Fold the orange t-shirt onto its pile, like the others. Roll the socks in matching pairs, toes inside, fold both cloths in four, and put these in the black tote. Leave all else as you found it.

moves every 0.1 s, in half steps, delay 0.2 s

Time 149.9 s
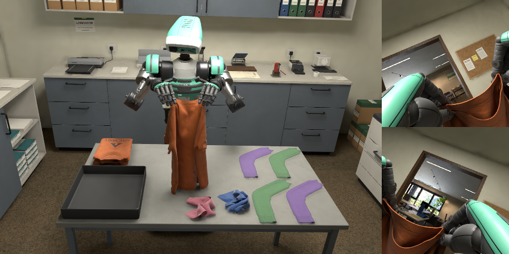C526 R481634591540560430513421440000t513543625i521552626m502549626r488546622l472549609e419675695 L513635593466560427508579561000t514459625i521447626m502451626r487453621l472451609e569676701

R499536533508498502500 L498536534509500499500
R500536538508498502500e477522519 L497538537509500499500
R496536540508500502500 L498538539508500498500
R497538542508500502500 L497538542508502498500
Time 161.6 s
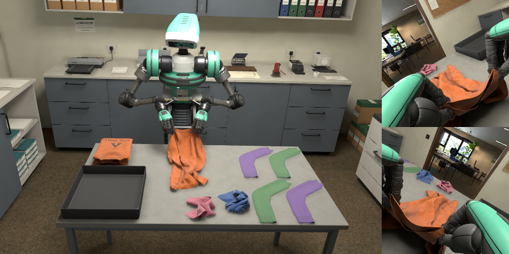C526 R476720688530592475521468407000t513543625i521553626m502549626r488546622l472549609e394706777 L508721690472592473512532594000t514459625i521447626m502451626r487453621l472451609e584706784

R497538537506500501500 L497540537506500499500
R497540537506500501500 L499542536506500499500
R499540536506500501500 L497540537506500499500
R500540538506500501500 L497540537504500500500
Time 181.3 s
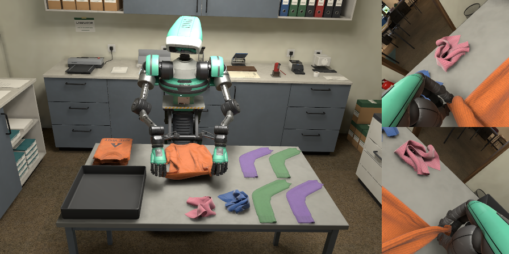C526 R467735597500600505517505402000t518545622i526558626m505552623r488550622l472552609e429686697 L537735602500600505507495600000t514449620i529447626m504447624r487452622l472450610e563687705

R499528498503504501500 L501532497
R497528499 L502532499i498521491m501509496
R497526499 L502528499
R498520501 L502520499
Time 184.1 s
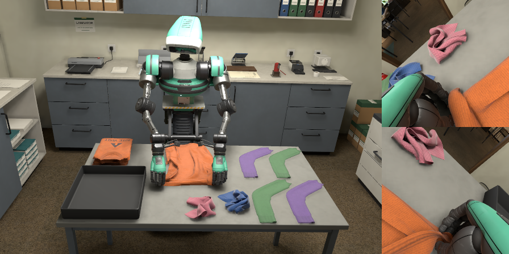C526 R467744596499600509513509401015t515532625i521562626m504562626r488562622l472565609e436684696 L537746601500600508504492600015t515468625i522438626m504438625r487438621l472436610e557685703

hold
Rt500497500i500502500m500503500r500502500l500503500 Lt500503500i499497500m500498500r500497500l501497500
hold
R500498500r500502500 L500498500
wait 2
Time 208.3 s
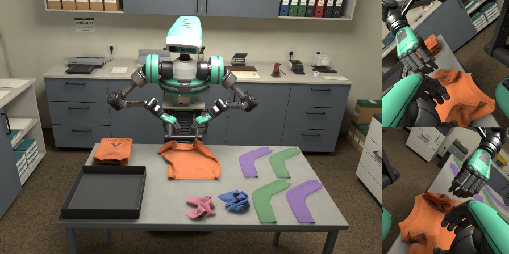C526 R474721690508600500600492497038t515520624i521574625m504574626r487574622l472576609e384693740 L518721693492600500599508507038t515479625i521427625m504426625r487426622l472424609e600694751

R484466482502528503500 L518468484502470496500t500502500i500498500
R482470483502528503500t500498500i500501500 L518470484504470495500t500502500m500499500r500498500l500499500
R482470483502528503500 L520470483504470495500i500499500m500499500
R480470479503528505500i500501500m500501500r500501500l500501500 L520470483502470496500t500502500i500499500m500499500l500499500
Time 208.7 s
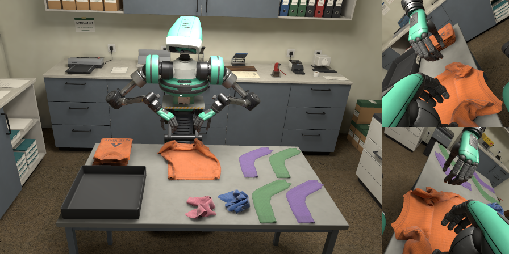C526 R470713687504600500596496473044t515518624i521576625m504577626r487577622l472579609e381691739 L522714690495600501595505531044t515482625i521424625m504423625r487423622l472421609e604691752

R481472477503528505500i500501500 L522470482501470494500i500499500
R481474477503528505500t501499500i500501500m500501500r500501500l500501500 L524472478504470495500i500499500m500499500r500499500l500498500
R478474476502528503500i500501500 L525474475504470495500i500499500l500499500
R476476472500528504500t500499500i500501500m500501500r500501500l500501500 L525476475502470496500t500501500i500499500m500499500l500499500
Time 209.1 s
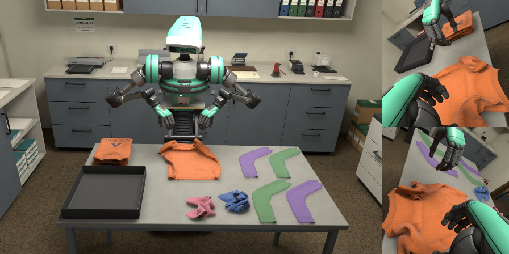C526 R467708683502600502590499456046t514516624i521577625m504578626r487578622l472580609e380689738 L526708686498600502587501550047t515484625i521423625m504423625r487422622l472420609e605689751

R476478472503528505500t500499500i500501500 L525478475501470494500i500499500
R477480470503528505500t500498500i500501500m500501500r500502500l500501500 L527480474502472496500t500501500i500499500m500499500r500499500l500499500
R477482470503528505500t500499500i500501500r500501500l500501500 L529482471502472496500i500499500
R474484469501528506500t500499500i500501500m500501500r500501500l500501500 L531484470504470495500t500501500i500499500m500499500r500498500l500499500
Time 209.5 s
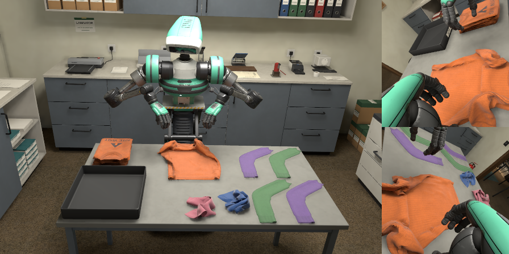C526 R461702677499600504577504436048t515515624i521578625m504579626r487579622l472581609e380687734 L533702680501600504571497570049t515485625i521422625m504421626r487421622l472419609e605687747

R473486467501528506500i500501500 L531484470504470495500i500499500m500499500
R473490467502526503500t500499500i500501500m500501500r500501500l500501500 L529488471501472494500t500501500i500499500m500499500l500499500
R479492473502522503500 L525492475502478496500
R486496481501514502500 L517494482501484497500
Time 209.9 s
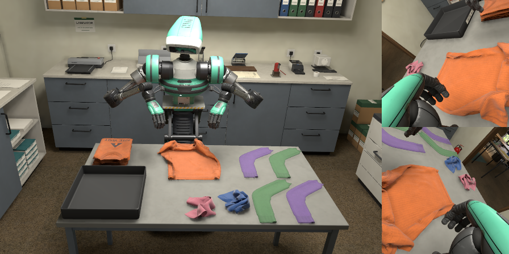C526 R456699671496600506563507423050t515514624i521579625m504579626r487580622l472582609e381686731 L538699674502600507556493582050t515486625i521421625m504420626r487419622l472418609e605686744

R495498491499506503500
hold
R498498501500500500500 L500500500500500500500
L500500500
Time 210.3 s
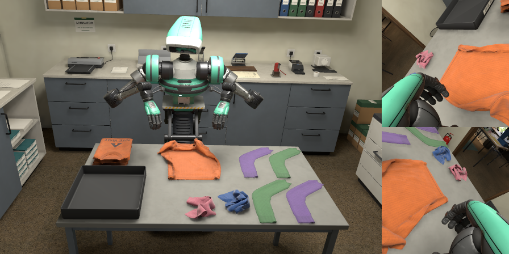C526 R452698666495600507554509416051t515514624i521580625m504580626r487581622l472583609e381685729 L542698670504600508546492589051t515486625i521420625m504420626r487419622l472417609e605685742

R500500500
hold
hold
R501504506500498500500 L497502507500504500500
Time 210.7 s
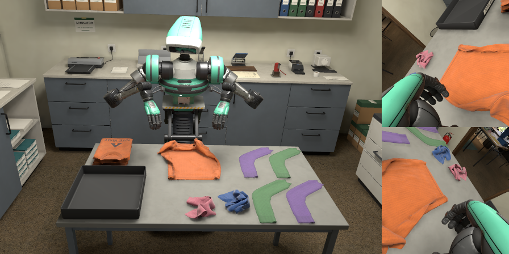C526 R452698666495600507554509416051t515514624i521580625m504580626r487581622l472583609e381685729 L542698670504600508546492589051t515486625i521420625m504420626r487419622l472417609e605685742

R505508516499492498500 L493508516498512501500
R507516524498486497500 L489514523498520504500
R510522531495482496500t500501500i500499500m500499500r500499500l500499500 L484520531498526504500m500501500r500501500l500501500
R512526535495480496500 L481526535498528504500
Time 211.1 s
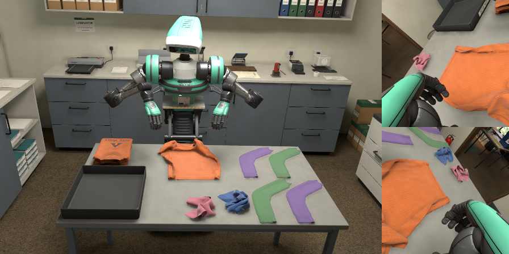C526 R453699668496600507557508418051t515514624i521580625m504580626r487581622l472583609e381685731 L541699672504600507551492586051t515486625i521420625m504420626r487419622l472417609e605685744

R512530535497478495500l501500500 L483528534496530505500t500499500i500501500
R512530530497478495500l501500500 L485528533496530505500
R511532529497480495500l500499500 L486530530496530505500
R510532527497480495500 L486532527497530507500
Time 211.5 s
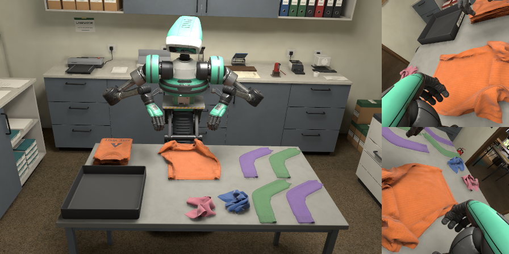C526 R456705675498600503569503428050t515514624i521579625m504579626r487580622l473582609e377685738 L538705679501600504568496573050t515486625i521420625m504421626r487420622l472418609e608685751

R507532526498478497500m500499500r500499500l500501500 L487532524499530506500m500501500r500501500
R507534524498478497500t500501500i500499500l500500499 L489534523498530504500i500501500
R506536522497480495500l500501500 L489534521496530505500l500501500
R505536520497480495500l500499500 L491536520496530505500t500499500
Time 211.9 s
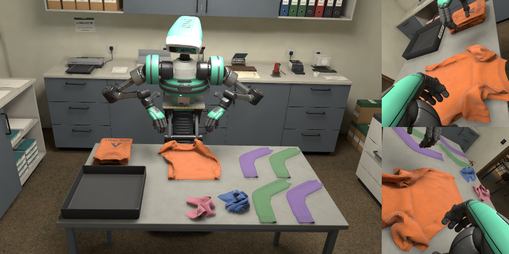C526 R458713682501600501581499442049t515514624i521579625m504579626r487579622l473582609e374684747 L534713686498600501585501553049t515485625i521421625m504421626r487421622l472418609e609685758

R506534517497480495500r500499500l500499500 L493536519498530504500r500501500
R505536516497480495500t500501500e500506519 L493538516499530506500e491514508
R503538512495478496500m500499500 L493538511497528507500i500501500m500501500l500501500
R504538510495478496500i500499500 L495538510496530505500t500499500
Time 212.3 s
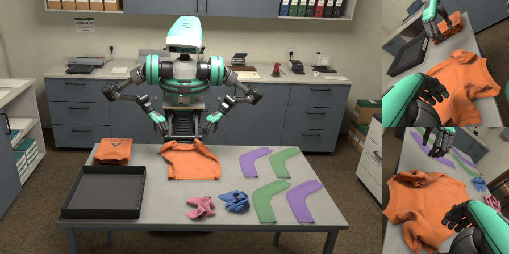C526 R459720685505600499588495453048t515515624i521578625m504578626r487579622l472581609e373683750 L533719689495600500593505536048t515485625i521422625m504422626r487421622l472419609e609686761

R502536508497480495500 L497538507496530505500
R501538506498482497500 L499540503498528504500
R500540504498484497500 L499542503498524504500
R501542502499488498500 L499546503498516501500
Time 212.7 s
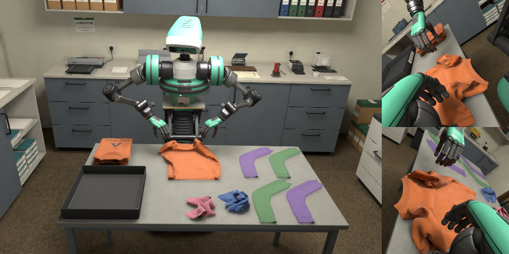C526 R460728687509600497594491467047t515516624i521578625m504577626r487578622l472580609e374684753 L531728691491600499599509514047t515484625i521422625m504423625r487422622l472420609e606689761

R498546501 L500550500
R500546500 L499548498
R500540500 L500544500
R500532500 L500534500
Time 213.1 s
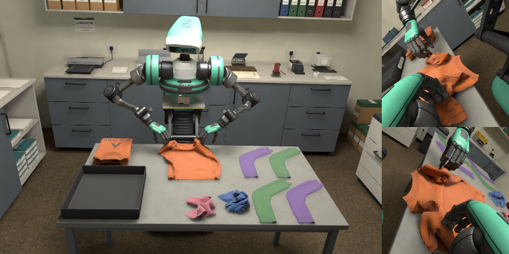C526 R460739687510599497596490474047t515516624i521578625m504577626r487578622l472580609e376688754 L531740692490599500599510504046t515484625i521422625m504423625r487422622l472420609e603693761

R500526500 L500526500
R500520500 L500520500
R498514501 L500516500
R500510500 L500510500
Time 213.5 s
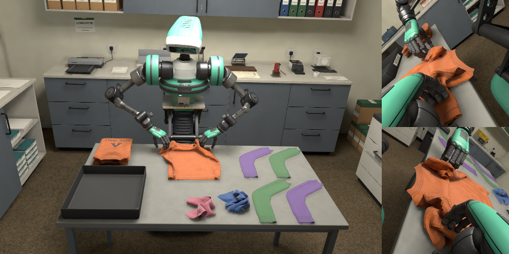C526 R460745687510599497596490474047t515516624i521578625m504577626r487578622l472580609e377690755 L531745692490599500599510505046t515484625i521422625m504423625r487422622l472420609e602695761

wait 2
L500502500
Rt500501500i500499500m500498500r500499500l500498500 Lt500499500i500501500m500501500r500502500l501502500
Rt500502500m500499500r500494500l500494500 Lt500497500r500506500l500506500
Rt500509499i500495499m500497499r500494500l500494500 Lt501491498i500505499m500503499r500506500l500506500
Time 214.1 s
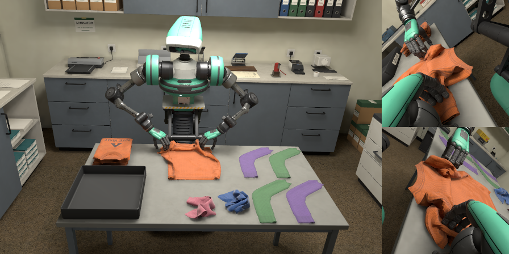C526 R460746687510599497596490474047t515516624i521578625m504577626r487578622l472580609e378690755 L531747692490599499599510505046t515484625i521423625m504423625r487422622l472420609e601695761

Rt501518497i500491499m500495499r500495500l500495500 Lt501483497i500508499m500505499r500505500
Rt501521495i500489498m500493498r500497500l500497500 L500502500t501481496i500510499m500506499r500503500l500503500
Rt500495501i500502501m500500501r500502500l500503500 Lt499505501i500498501m500500501r500498500l500497500
Lt499512502i500495501m500498501
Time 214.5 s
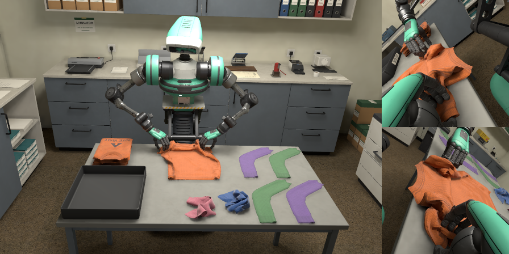C526 R460746687510599497596490474023t516532622i521569624m504572624r487572622l472573609e378690755 L531748692490599500599510505025t516469622i521431625m504428625r487428622l472427609e601695761

Rt499489503i500503501m500501501r500501500l500501500 Lt499510503i500497501m500500501r500500499l500499500
Rr500499500l500498500 Lt500503501i500501500m500502500
R500502500t500503500i500496500m500496500r500495500l500496500 Lt500498501i500504500m500504500r500504500l500504500
Rt500505499i500498500m500498500r500494500l500494500 Lt500496499m500502499r500506500l500507500
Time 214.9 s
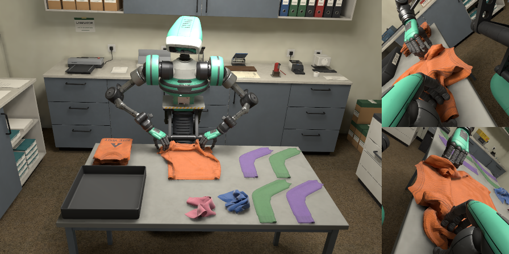C526 R460746687510599497596490474036t515522624i521572625m504573625r487573622l472575609e378690755 L531747692490599499599510505035t515477624i521428626m504428626r487428621l472425609e601695761

Rt501514497i500494499m500497499r500494500l500494500 Lt501488498i500506499m500503499r500506500
Rt501520494i500490497m500495498 Lt502483496i500509498m500504499r500505500l501505500
Rt501515496i500492498r500497500l500497500 Lt501488497i500506498
Rt501514496i499492498m500494499l500497500 Lt501489496i500506498m500505499r500503500l500503500
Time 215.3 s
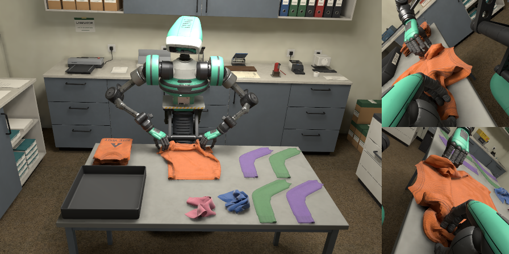C526 R460747687510599497596490474023t516531623i521568625m504570625r487567622l472569609e378691755 L531747692490599499599510505023t515470623i521433625m504431625r487434621l472431609e601695761

Ri499494499r500497500 L500500500t500494498i500504499l500503500
Rt501512495i500491498m500494499r500497500l501497500 Lt501491497i500506499m500504499r500502500
Rt501512495i500490497m500494499r500496500l501497500 Lt501487495i499509498m500505499r500502500l500502500
Rt502514494i500489497m501494499l500497500 Lt501486494i499509497m500506498r500502500l500502500
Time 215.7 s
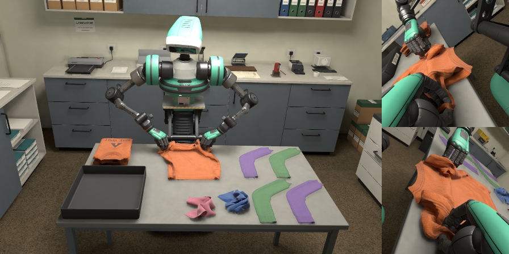C526 R460747687510599497596490474004t516543620i520561624m504564624r488564622l472566609e378691755 L531748692490599499599510505004t517457620i521440623m504436624r487437621l472435609e601695761

Rt502515493i499488496r500497500l500497500 Lt502486494i499511497m500505499r500503500l500503500
Rt502516493i499487496m500494498l500497500 Lt502487494i500512496m500504499r500503500l500503500
Rt502517492i499486495m500494498r500497500 Lt502486494i500513496m500504499r500503500l500503500
Rm500494498l500498500 Lt502485493i500514495m500505499
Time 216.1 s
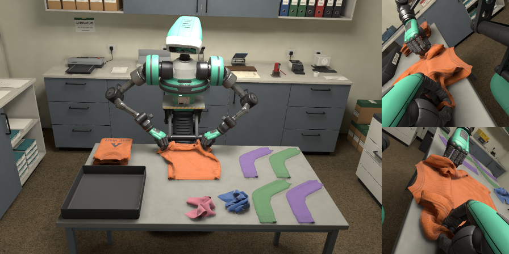C526 R460747687510599497596490474002t517544620i521561624m504561624r488560622l472562609e378691755 L531748692490599499599510505000t516453619i520440624m504440623r487440621l472438609e601695761

Rt502517492i500485495 L500502500r500502500l500502500
Rm500494498l500499500 Lt502485493i499515495m501506499r500502500l500502500
Rt502518492r500499500l500499500 L500500500
Ri499484495m500493498l500499500 Lt502484492r500502500l500502500
Rr500498500l500499500 Li498516494m500506498r500502500
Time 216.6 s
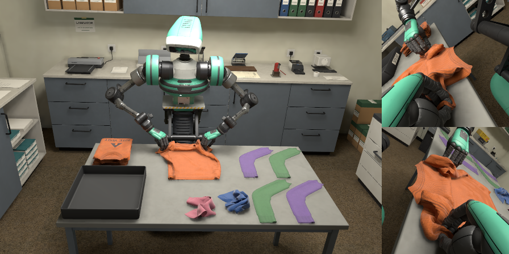C526 R460747687510599497596490474001t517544620i521561625m504560624r488558622l472559609e378691755 L531748692490599499599510505000t516453620i522440625m504442624r487443622l472441609e601695761

Rt502519491i499483494m501493498l500498500 L500500500t502483492
Rt502520490i500483493m501493497r500498500 Ll500501500
Lm500507498r500501500
Ri500482494m500492497l500499500 Lt503482491i499517493m500507497l500501500
L500500500r500501500l500501500
hold
Rt502522490m501492497r500498499l500499500 Lm501507497
R498498501 L500498500
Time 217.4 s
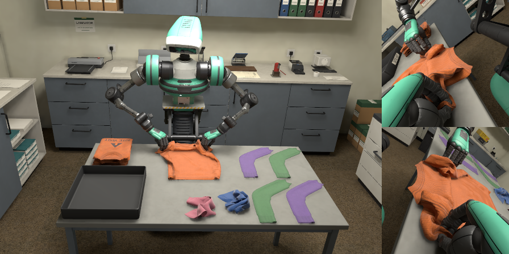C526 R460747687510599497596490474001t517544621i522560626m503559625r487555622l472556609e378690755 L531747692490599499599510505000t516453620i521440625m504442625r487446622l472444609e601695761

R497490499i497482493 L502490499
R496480500t501522489m500491496r500499500l500499500 L503480501
R493470500i498481492r500499500 L507470500
R490466499 L510466501
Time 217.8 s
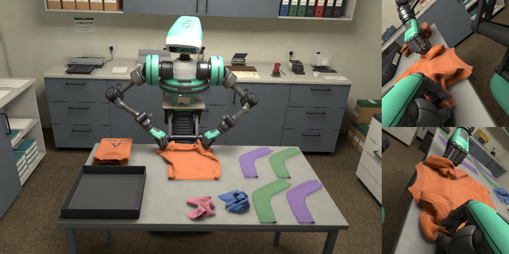C526 R460745687510599497596490474000t517544622i521561626m504559625r487554621l472556609e377690755 L532746692490599500599510505000t516453620i521440625m504442625r487446622l472444609e602695761

R488468500t503522489 L514468501
R486472499 L517472501
R483476499500496500500 L520476502
R483480499500494500500 L523478503
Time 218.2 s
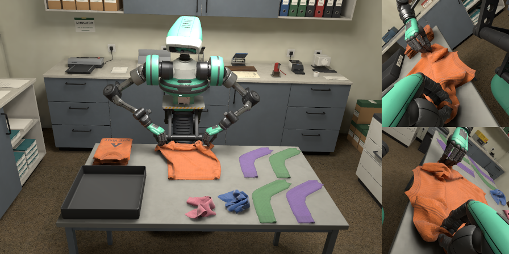C526 R458738687510599497596490474000t516545622i520561626m503558625r487553621l472555609e374686755 L534739692490599499599510505000t516453620i521440625m504442625r487446622l472444609e604692762

R478480499500492500500 L530480503
R474482500500492500500 L534482502
R472484501500492500500 L539484502
R471486502500492500500 L541486505
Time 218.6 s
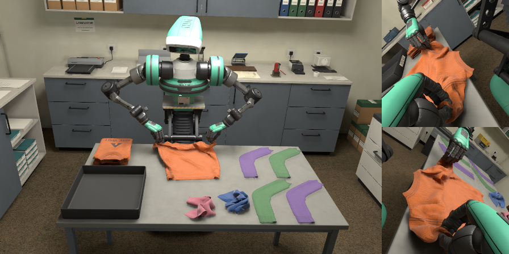C526 R453734687510599497597490478000t516545622i520561626m503558625r487553621l472555609e372681754 L540735692490599499599510505000t516453620i521440625m504442625r487446622l472444609e607688763

R471488502500490500500 L541488505
R472492501502490499500 L540492504
R475496501502492499500 L534496502
R476498503500494500500 L533498503r500501500
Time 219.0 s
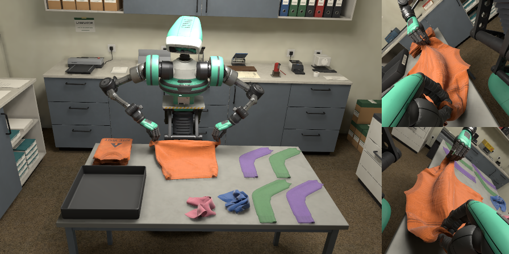C526 R447731687510599498598490485000t516545622i520561626m503558625r487553622l472555609e369675755 L548732693489599499599511505000t516453620i521440625m504442625r487446622l472444609e611682766

R476500503500494500500 L531500505
R478500502501494502500 L528500504
R480500503501494502500 L526502505
R480502503500494500500 L526502505
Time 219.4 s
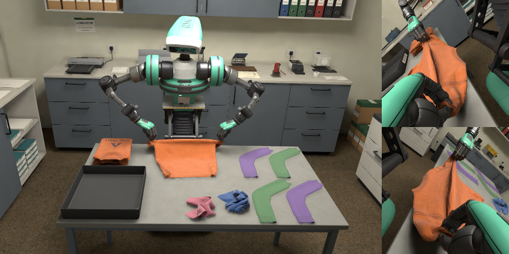C526 R442731688511599499599489490000t516545622i520561626m503559625r487554622l472555609e368672756 L555732694489599499599511504000t516452620i521440625m504441625r487446622l472444609e612679769

R479504504498496501500 L526504505
R479504504498496501500m501490496 L524504504i499518493
R483504503501496502500l500499500 L519504505
R489504502i500480492 L514504503
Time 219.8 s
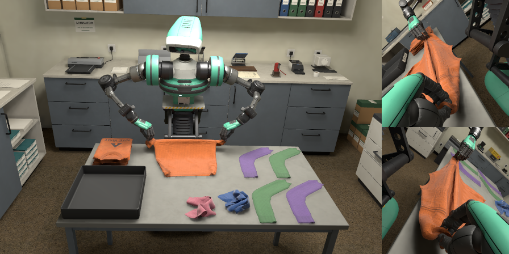C526 R439731689511599499599489494000t516545622i520561626m503559626r487555622l472555609e367671757 L560732695489599500599511504000t515452620i521440625m504438627r487447622l472444609e613677771

R493502500r500498500 Lm500513494
Ri499479492 L506502499
Rt502521489m501488494r500499500
hold
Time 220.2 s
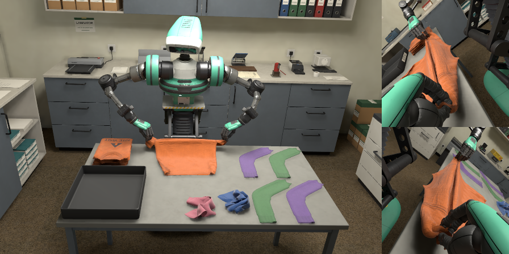C526 R437732689511599500599489496000t517546621i523561626m503561627r487553622l472554609e367671758 L562733695489599500599511504000t514451620i521440625m504436627r487447622l472444609e613677772

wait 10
R496504500 L503504501
R497510502 L501510502
R498516504 L500516504
R500520504 L500520504
R501524506 L500524504
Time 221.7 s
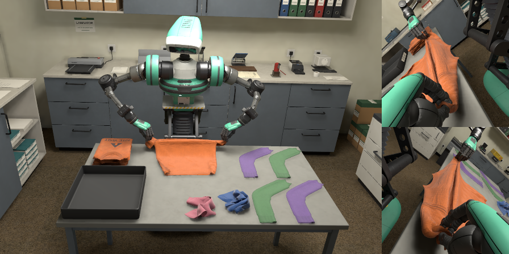C526 R437733690511599500599489496000t516547621i523562626m503561627r487552622l472554609e367671758 L561734696489599500599511504000t513450619i521441625m504436627r487447622l472444609e613677772

R500524504 L500524504t505485492
R500524504 L500522504
R501522502 L498522504
R502522503 L497524502
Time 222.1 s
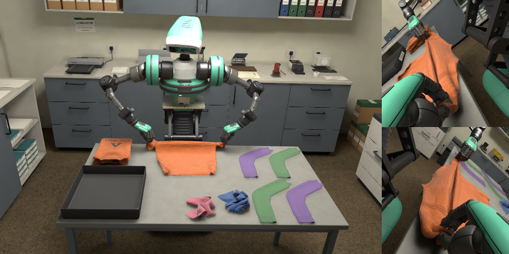C526 R438738691511599500599489496000t516547621i523562626m503561627r487552622l472554609e368674759 L561739697489599500599511504000t513450619i521441625m504436627r487447622l472444609e612679773

R501522502 L498522501
R501518502 L498518501
R500512500 L500512500
R500508500
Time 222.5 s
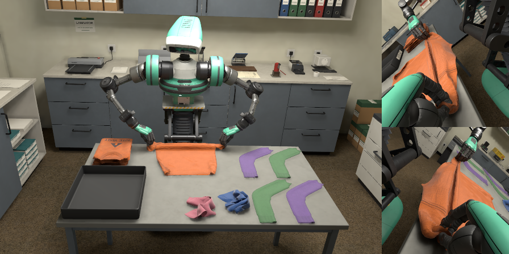C526 R439742692511599500599489496000t516547621i523561626m503561626r487552622l472554609e369676759 L560743698489599500599511504000t513450619i521441625m504437626r487447622l472444609e611681773

L502502499
hold
hold
R497500499
